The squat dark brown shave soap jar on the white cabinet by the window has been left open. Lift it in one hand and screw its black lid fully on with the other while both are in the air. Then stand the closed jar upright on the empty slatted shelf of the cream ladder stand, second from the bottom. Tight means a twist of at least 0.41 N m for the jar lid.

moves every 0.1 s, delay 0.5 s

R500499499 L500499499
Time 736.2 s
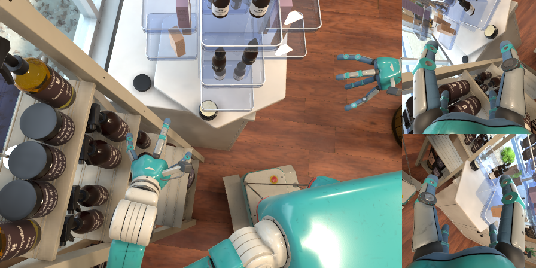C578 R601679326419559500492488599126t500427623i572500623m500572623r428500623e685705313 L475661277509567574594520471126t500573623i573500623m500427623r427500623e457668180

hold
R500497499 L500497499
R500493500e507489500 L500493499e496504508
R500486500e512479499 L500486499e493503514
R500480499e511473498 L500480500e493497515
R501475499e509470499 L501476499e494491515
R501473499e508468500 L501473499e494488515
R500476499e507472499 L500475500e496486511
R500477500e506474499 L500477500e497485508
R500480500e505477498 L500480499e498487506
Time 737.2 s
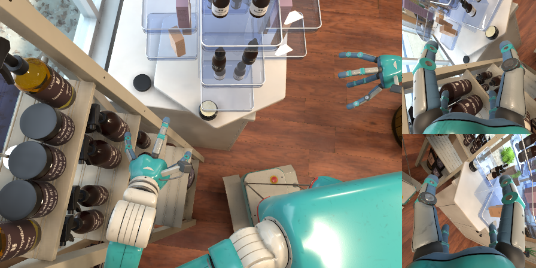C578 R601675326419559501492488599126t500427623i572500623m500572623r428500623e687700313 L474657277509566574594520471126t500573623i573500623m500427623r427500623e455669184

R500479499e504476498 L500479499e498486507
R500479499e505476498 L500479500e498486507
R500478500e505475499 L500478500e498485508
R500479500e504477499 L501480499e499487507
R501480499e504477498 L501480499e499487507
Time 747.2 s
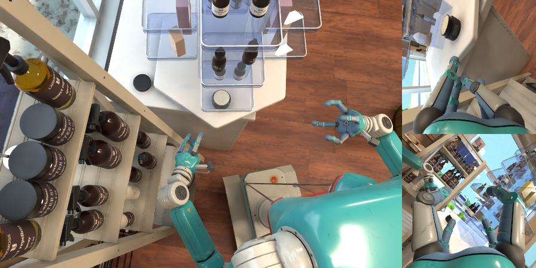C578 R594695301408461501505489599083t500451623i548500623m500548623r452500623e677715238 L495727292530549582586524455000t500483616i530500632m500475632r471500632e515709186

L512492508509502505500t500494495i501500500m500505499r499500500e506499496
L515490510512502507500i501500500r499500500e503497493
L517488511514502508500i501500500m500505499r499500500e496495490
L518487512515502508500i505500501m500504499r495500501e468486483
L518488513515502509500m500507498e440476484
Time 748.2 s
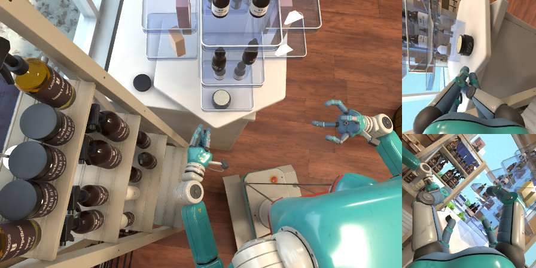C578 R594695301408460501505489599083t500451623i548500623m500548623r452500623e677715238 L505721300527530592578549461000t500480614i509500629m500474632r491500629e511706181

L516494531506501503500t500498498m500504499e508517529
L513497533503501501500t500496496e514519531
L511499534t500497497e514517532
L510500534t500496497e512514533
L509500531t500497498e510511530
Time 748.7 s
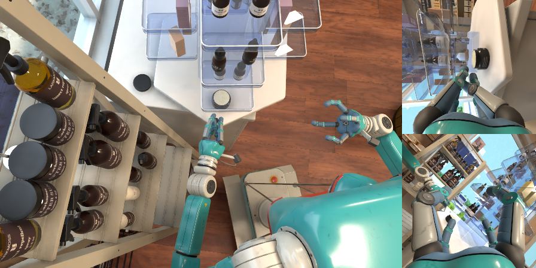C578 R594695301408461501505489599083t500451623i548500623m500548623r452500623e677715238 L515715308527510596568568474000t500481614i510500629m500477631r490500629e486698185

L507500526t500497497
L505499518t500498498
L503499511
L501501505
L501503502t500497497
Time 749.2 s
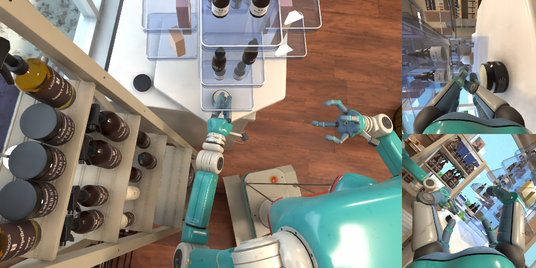C578 R594695301408461501505490599083t500451623i548500623m500548623r452500623e677715238 L522714326528506596567571476000t500481613i510500629m500477630r490500629e492707202

L500504500
L500503499
Lt500498498
Lt500497497r494500501
Lt500497498r493500502
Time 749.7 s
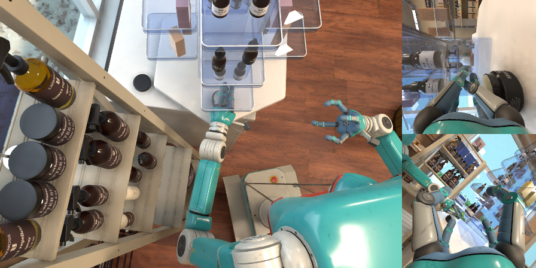C578 R594695301408461501505490599083t500451623i548500623m500548623r452500623e677715238 L524715334528506596567571476000t500481613i510500629m500477630r490500629e495709211

Lt500497497r492500502
Lr492500502
Lt500498498r492500501
L500502500r491500501
Lr492500500
L500502499r491500500
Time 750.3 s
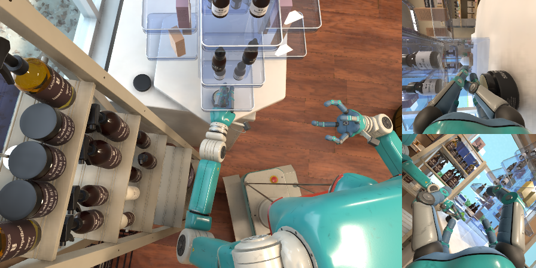C578 R594695301408461501505489599083t500451623i548500623m500548623r452500623e677715238 L524716334528506596567571476000t500481613i510500629m500477630r489500629e495709212

hold
Lt500497497r491500499
Lt500497498
Lr491500500
Lr489500502
L498507499t500498498r489500502
L493507494r486500503
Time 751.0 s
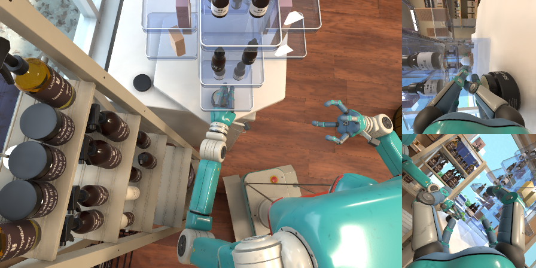C578 R594695301408461501505489599083t500451623i548500623m500548623r452500623e677715238 L524716334528506596566571476000t500481613i510500629m500477630r485500630e495709211

L488507488r489500503
L485507484r486500503
L485506483r489500503
L485506483r489500503
L486505485r491500502
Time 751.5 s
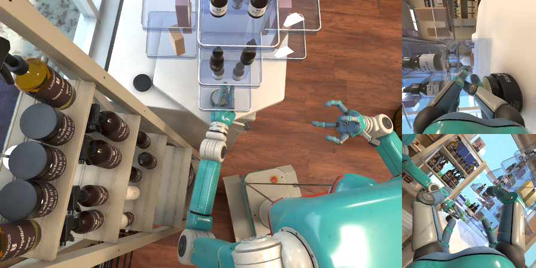C578 R594695301408461501505489599083t500451623i548500623m500548623r452500623e677715238 L524715334528506596566571476000t500480613i510500629m500477630r486500627e495709211

L488503488
L491501490r495500501
L495495493
L497490492
L495491483r501500501
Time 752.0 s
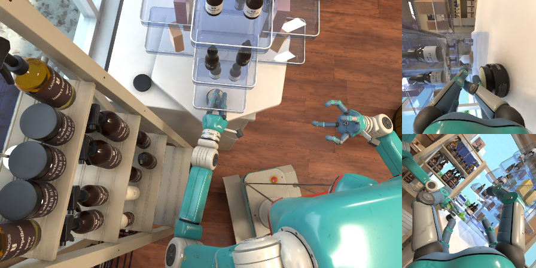C578 R594695301408461501505489599083t500451623i548500623m500548623r452500623e677715238 L517716327528507596566571476000t500481613i511500629m500477630r481500630e486704205

L492494471r504500500
L488496460499500500500i505500501r507500499
L487498457497499498500
L488501466493498495500i507500501
L490505478489498493500
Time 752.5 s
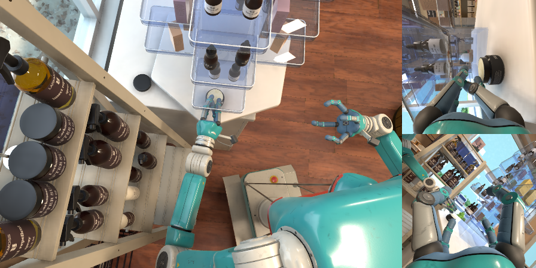C578 R594695301408461501505490599083t500451623i548500623m500548623r452500623e677715238 L513715322528507596567570476000t500481613i511500629m500477630r476500631e482700201

L492507488486498491500
L492508491485498491500
L493508492484497491500
L493508492484497490500
L492508492484498490500
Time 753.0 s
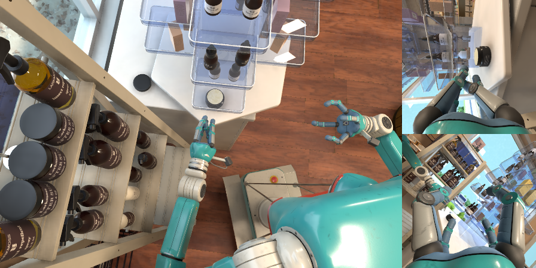C578 R594695301408461501505489599083t500451623i548500623m500548623r452500623e677715238 L507714303527512596569566472000t500481613i511500629m500477630r482500631e476689184

L492508493485498491500
L492508493485497491500
L493507493484497491500
L493507493484498491500
L493507494486498491500
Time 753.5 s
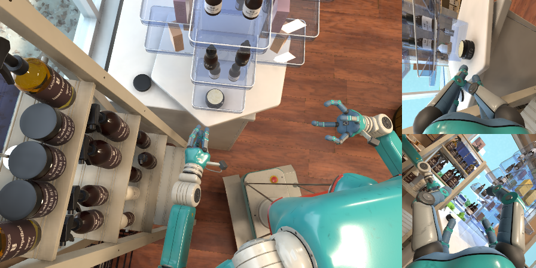C578 R594695301408461501505489599083t500451623i548500623m500548623r452500623e677715238 L502719298526534590581543460000t500481613i512500630m500477630r482500631e480689178

L494507494488498493500
L495505495491498495500
L497502497494499497500
L498501499497500498500
L499500500499500499500
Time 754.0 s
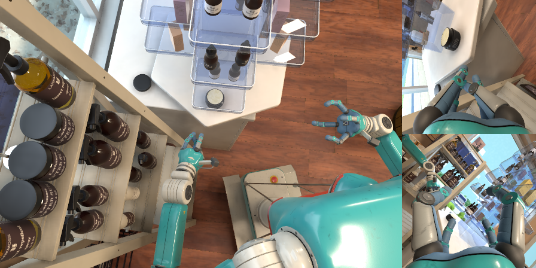C578 R594695301408461501505489599083t500451623i548500623m500548623r452500623e677715238 L498725293531554578588516455000t500481613i512500630m500477630r482500631e477686180

hold
hold
Lt500499499i506500501m500503500
Lt500513508i515500502m500494501r490500501
Lt500540518i534500502m500475500r472500501
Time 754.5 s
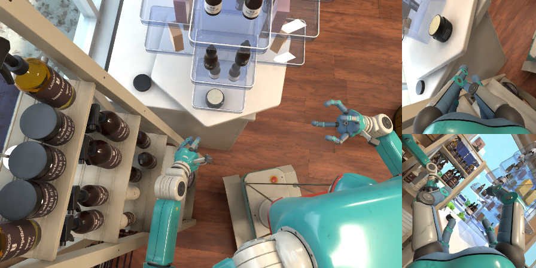C578 R594695301408461501505489599083t500451623i548500623m500548623r452500623e677715238 L496728291534563570590501456000t500481613i512500630m500477630r482500631e473684182

Lt500566517i548500497m500458495r455500496
Lt500578504i547500494m500455491r454500492
Lt500556495i538500490r467500491
Li523500492m500483494
Lt500513494
hold
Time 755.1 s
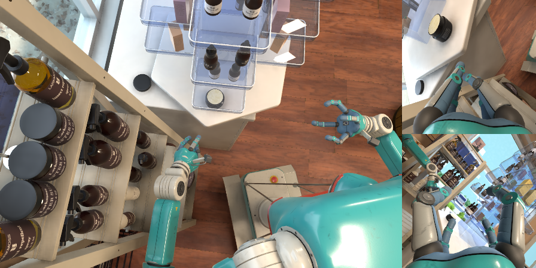C578 R594695301408461501505489599083t500451623i548500623m500548623r452500623e677715238 L496728291534563570590500456024t500503626i527500632m500465632r468500632e473684182

L500498500t500497498i497500499m500505500r504500499
L501497502503501502500t500488499i489500500m500512500r511500500
L502496504507502504500t500489503i485500504m500516504r515500504
L503496506510502505500t500498500i498500500m500501500r502500500
L504495507513503506500t500500499i498500499m500502499r502500499
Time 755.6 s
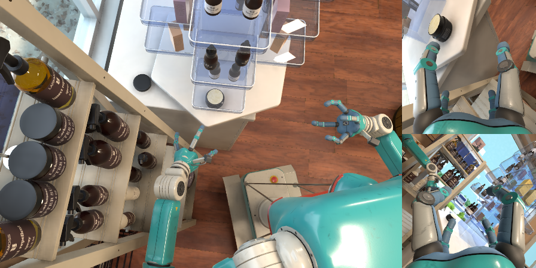C578 R594695301408461501505489599083t500451623i548500623m500548623r452500623e677715238 L496728291534563570590500456126t500571625i571500624m500427623r429500623e473684182

L505494509515504507500t500501498i502500498m500498498r499500498
L505494509515504508500t500499499i499500499m500500499r501500499
L505493510515504508500t500494501i491500501m500509501r509500501
L505493510516504508500t500479501i470500500m500529500r530500500
L504494510516504508500t500495501i494500501m500506501r506500501e493496507
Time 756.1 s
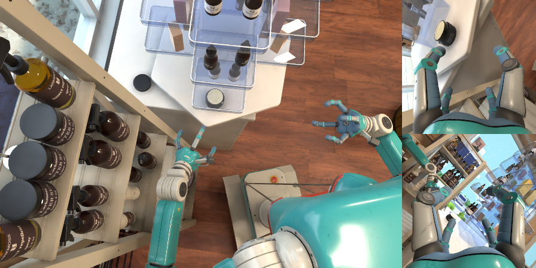C578 R594695301408461501505489599083t500451623i548500623m500548623r452500623e677715238 L497726293533556576588511454112t500563625i561500625m500438625r439500625e474685181

L504496511513503509500t500504499i508500499m500493499r492500499e495500509
L504498512510502508500i517500498m500484498e472479524
L503495506510503505500e454458535
L500494503510503504500e468467528
L504492504511504504500r498500499e487487518
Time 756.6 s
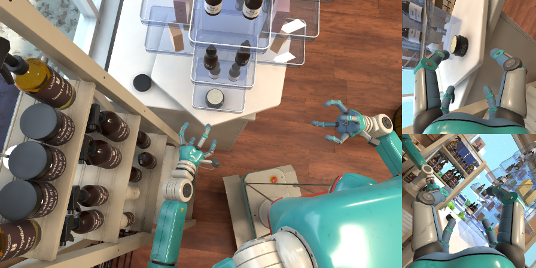C578 R594695301408461501505489599083t500451623i548500623m500548623r452500623e677715238 L500723299532537587581537454086t500552625i547500625m500453625r454500625e474685182

L504493506512504506500e496499515
L504494508513504507500e498503514
L504495508512503506500
L503496506509502505500
L502497503506502503500
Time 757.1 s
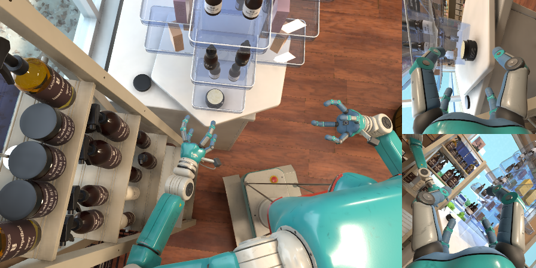C578 R594695301408461501505490599083t500451623i548500623m500548623r452500623e677715238 L501721303533522592573555460107t500560624i560500623m500440623r440500624e461674194

L501498501
L500498501501500501500
hold
hold
hold
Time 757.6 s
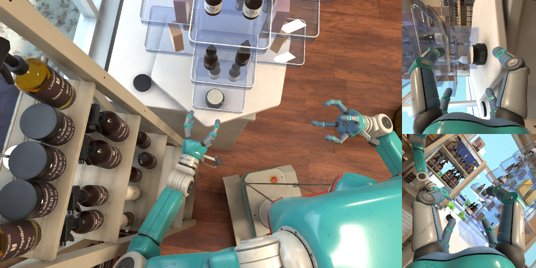C578 R594695301408461501505490599083t500451623i548500623m500548623r452500623e677715238 L503718307537507593565570469108t500560623i561500623m500439623r440500623e460675200

L503499509
L507499518
L510500523
L510499524
L510499524500500499500
L510499525
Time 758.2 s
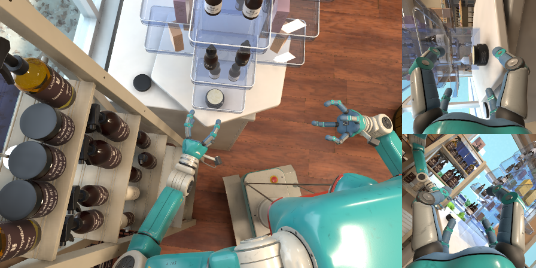C578 R594695301408461501505489599083t500451623i548500623m500548623r452500623e677715238 L503718307538506592564571470108t500560623i561500623m500439623r440500623e460676201

L510500525
L510500523
L508499518
L505499513
L503498507
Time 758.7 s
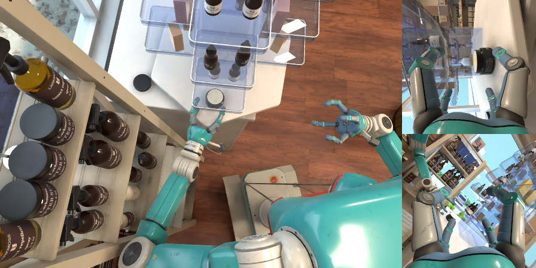C578 R594695301408461501505489599083t500451623i548500623m500548623r452500623e677715238 L508718319538505592564571470108t500560623i561500623m500439623r440500623e463683209

hold
L500499499
Lt500495500i495500500m500505500r505500500
Lt500494500i489500500m500511500r511500500
Li494500500m500506500r505500500
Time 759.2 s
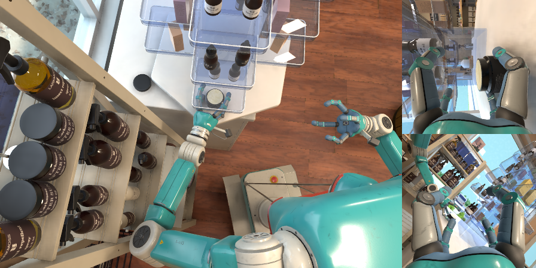C578 R594695301408461501505490599083t500451623i548500623m500548623r452500623e677715238 L513718331538505592564570470108t500560623i561500623m500439623r440500623e468689218

Li494500500m500505500r505500500
Lt500503500i498500500r502500500
Lt500488501i477500499m500522499r524500499
Lt500472497i459500490m500542490r543500490
Lt500462492i450500481m500550481r553500481
Lt500469495i471500489m500529489r542500488
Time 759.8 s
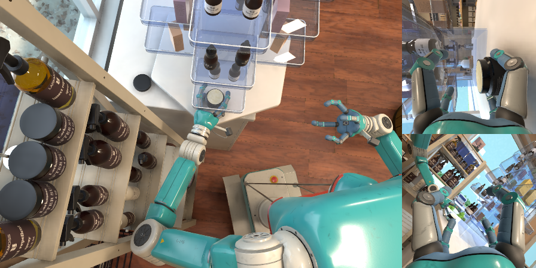C578 R594695301408461501505489599083t500451623i548500623m500548623r452500623e677715238 L513718331538505592564570470096t500556623i554500623m500447623r445500623e468689218

Lt500478498i502500503m500499503r531500494
Lt500486500i525500512m500475512r520501498
Lt500492501i530500511m500471511r513501500
Lt500495501i524500506m500475506r508501500
Lt500498501i518500502m500482502r504501500
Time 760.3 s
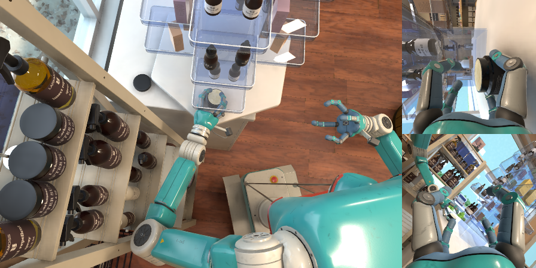C578 R594695301408461501505490599083t500451623i548500623m500548623r452500623e677715238 L513719331538505592564570470060t500554624i519500617m500481617r452500623e468689218

L498497497t500499500i512500500m500487500r502501500
L494496494500499500500t500499500i510500500m500491500r501501500
L489497490500498500500t501500500i507500500m500493500r500502500
L486498486500497500500i505500500m500495500r500501500
L483498483500497500500t500498500i501500500m500499500r503502500
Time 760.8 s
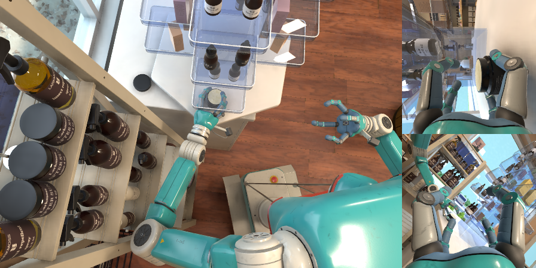C578 R594695301408461501505489599083t500451623i548500623m500548623r452500623e677715238 L513718331538505592564570470076t500555623i534500623m500466623r450500624e468689218

L482498482500497500500t500493501i494500500m500506500r510502500
L485499486500497500500t500488500i486500499m500514499r516502499
L490500491t500486500i483500498m500517498r520502498
L496502496501499500500t500490500i491500499m500509499r514502499
L500503498500499500500t500487500i495500499m500505499r516502499
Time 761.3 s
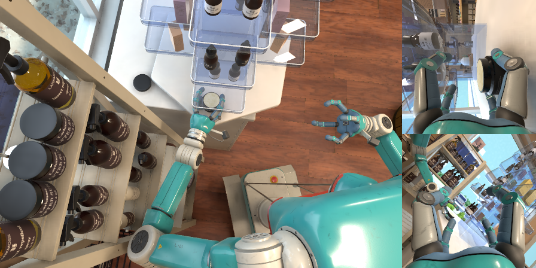C578 R594695301408461501505490599083t500451623i548500623m500548623r452500623e677715238 L509718327535505593565570471093t500558623i548500624m500452624r447500623e466688214

L503502498500498500500t500490500i502500500m500498500r513502499
L507502497500497500500t500492500i505500501m500496501r510502500
L511503496499497500500t500494500i506500501m500494501r508502500
L513503496499496500500i506500501m500494501r507502500
L512503496499496500500t500495500i505500500m500495500r507501500
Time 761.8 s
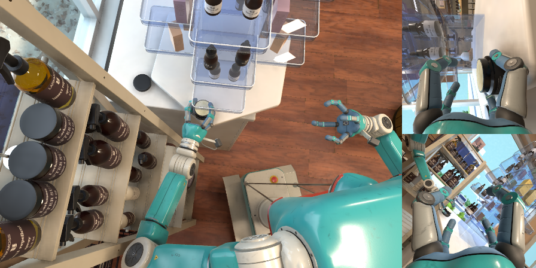C578 R594695301408461501505489599083t500451623i548500623m500548623r452500623e677715238 L502718321531505595566571474076t500555623i534500622m500466622r450500623e464684208

L510503496499497500500i504500500m500496500r506501500e527521486
L506503497499498500500t500496500i503500500m500497500r506501500
L503503498i502500500r506501500
Li502500500m500498500
Lr505501500
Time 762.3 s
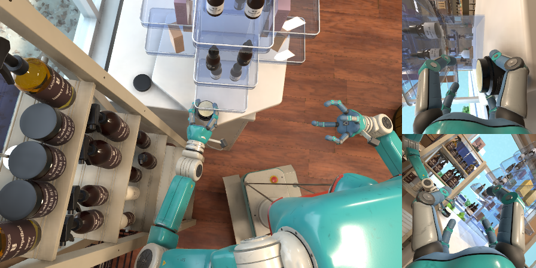C578 R594695301408461501505489599083t500451623i548500623m500548623r452500623e677715238 L505718320526504596567571479080t500554623i539500623m500461623r449500623e472692203

hold
Lt500496500m500499500
hold
L501502499i501500500
L501501499t500497500r504500500
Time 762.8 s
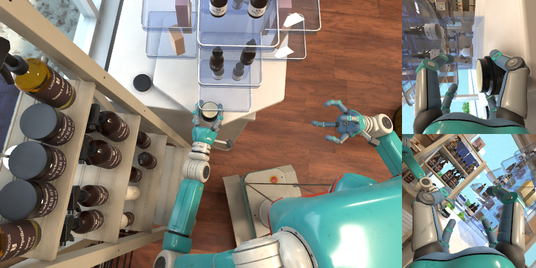C578 R594695301408461501505489599083t500451623i548500623m500548623r452500623e677715238 L508718319523504597568571481085t500555623i544500623m500456623r449500623e480698199

Lt500499500i501500500r501500500
Lt500501500r499500500
Lt500502500i502500500m500498500r498500500
Lt500503500i504500500m500496500r497500500
Lt500505500i505500500m500495500r495500500
Lt500509500i514500500m500486500r489500500
Lt500505500m500487500
Lt500499500r496500500
Lr501500500
hold
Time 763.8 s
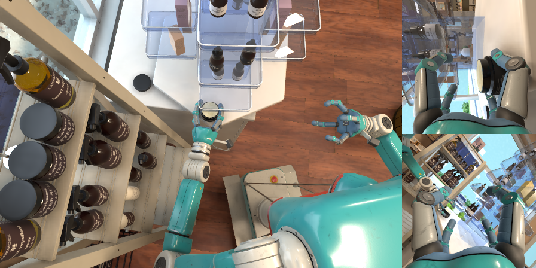C578 R594695301408461501505489599083t500451623i548500623m500548623r452500623e677715238 L508718319523504597568571481089t500557623i546500623m500455623r447500623e480698198

Lr502500500
L500498498
L498498490e501498490
L495498480
L494498473498500499500
L493498473496500498500
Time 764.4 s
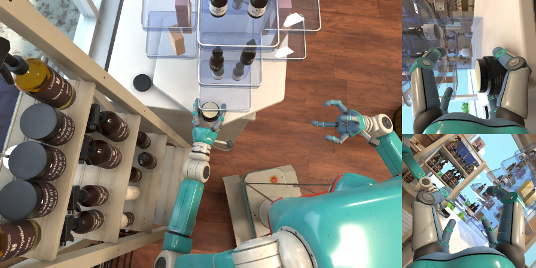C578 R594695301408461501505489599083t500451623i548500623m500548623r452500623e677715238 L508719319523505597568571480106t500560623i559500623m500441623r439500623e480698198

L493501481492500496500
L495503489488500493500
L495504495486501492500
L496504497485501491500
L496505497484501491500
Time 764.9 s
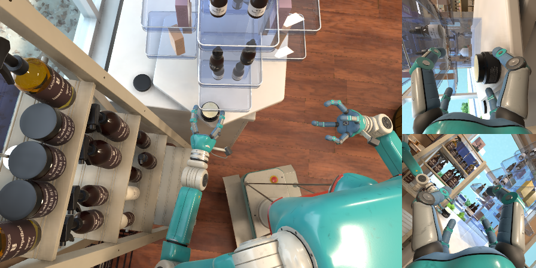C578 R594695301408461501505489599083t500451623i548500623m500548623r452500623e677715238 L506718312523506597568570479106t500560623i559500623m500441623r440500623e479695191

L496504497484501491500
L495504498484500492500
L495504498484500492500
L496504498484501491500
L496504498484501491500
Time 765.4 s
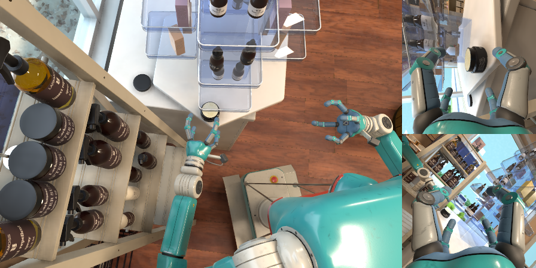C578 R594695301408461501505489599083t500451623i548500623m500548623r452500623e677715238 L503721305526525593576555465106t500560623i559500623m500441623r440500623e478692185

L495505499485501491500
L495504499486501492500
L496503498487501493500
L497503499490500495500
L499502499494500497500
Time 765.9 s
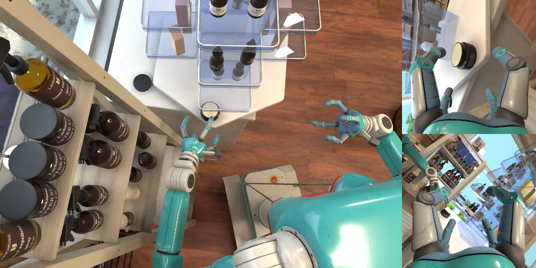C578 R594695301408461501505489599083t500451623i548500623m500548623r452500623e677715238 L501724304533547582582528451106t500560623i559500623m500441623r440500623e476691188

L500500499496500498500
hold
hold
L500499500
hold
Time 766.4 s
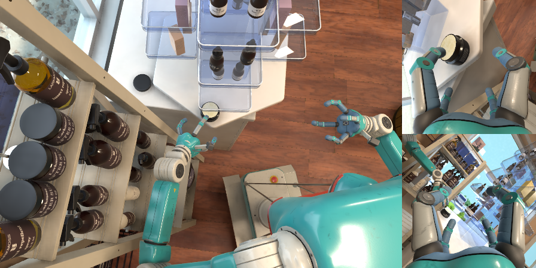C578 R594695301408461501505489599083t500451623i548500623m500548623r452500623e677715238 L499728303541561567584503446106t500560623i559500623m500441623r440500623e469687195

hold
Li502500500m500499500r498500500
Lt500504501i508500499m500496500r489500498
Lt500508501i521500495m500491500r476500493
Lt500511500i530500490m500489500r473500491
Lt500509500i528500487m500490500r474500487
Li518500489
Lt500502500m500498500r491500493
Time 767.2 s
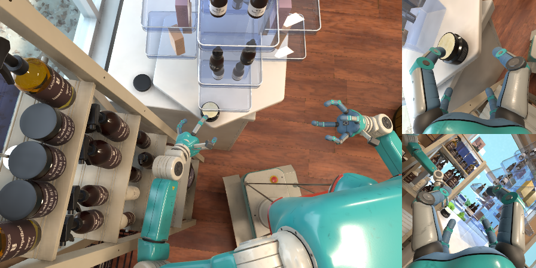C578 R594695301408461501505489599083t500451623i548500623m500548623r452500623e677715238 L499728303542563565584500445107t500560623i560500623m500440623r439500623e468686196

hold
hold
L502499508500502500500t500492500i503500497m500509500
L504499517500504500500t500488500i503500497m500512500
L508499522500504500500
